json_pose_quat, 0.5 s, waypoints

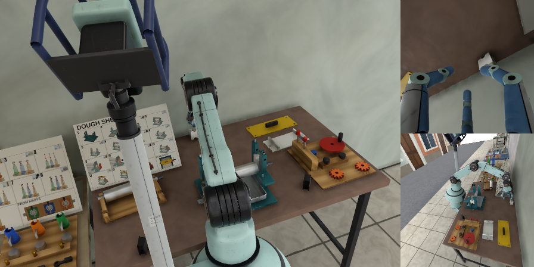R 667 -122 121, 18 -16 -97, 91 40 10, 58, tips 0 -37 147, 32 18 147, -32 19 146. Base. Camera -633 192 978, 80 -19 -57, -29 -95 -10
{"arm": {"position": [0.667, -0.122, 0.121], "rotation": [0.119, 0.549, 0.827, -0.019], "gripper": 0.058, "thumb": [0.000, -0.037, 0.147], "index": [0.032, 0.018, 0.147], "middle": [-0.032, 0.019, 0.146]}, "base": [0.000, 0.000, 0.000]}

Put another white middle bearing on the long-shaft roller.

{"arm": {"position": [0.713, -0.081, 0.101], "rotation": [0.140, 0.611, 0.779, 0.010]}}
